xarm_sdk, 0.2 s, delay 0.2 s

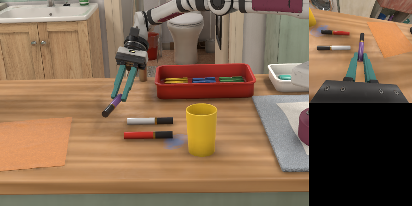R 485 239 58, -33 69 -64, 83 54 16, 16. Camera -408 908 490, 69 -61 -38, -67 -74 -4
arm.set_servo_cartesian([485.2, 239.3, 57.6, 166.2, -48.6, 133.7])
arm.set_gripper_position(175)

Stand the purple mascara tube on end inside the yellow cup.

arm.set_servo_cartesian([465.4, 250.8, 140.3, 144.0, -34.8, 167.9])
arm.set_gripper_position(0)
